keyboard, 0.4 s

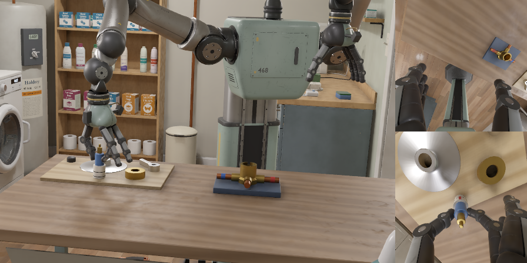R -254 437 1560, 1 100 0, 87 -1 -49, 18, tips 0 -19 144, 23 85 142, 0 17 146, -23 83 143. L 390 201 1631, 0 100 0, -96 0 -27, 126, tips 0 76 145, 23 -74 147, 0 -74 147, -23 -74 147. Base. Camera 1393, 1 22 97, 100 -4 0

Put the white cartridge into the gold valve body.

R> d40 r37 q3 x15 thumb 0 -1 0 index 0 -4 2 middle 0 0 1 ring 0 -1 1
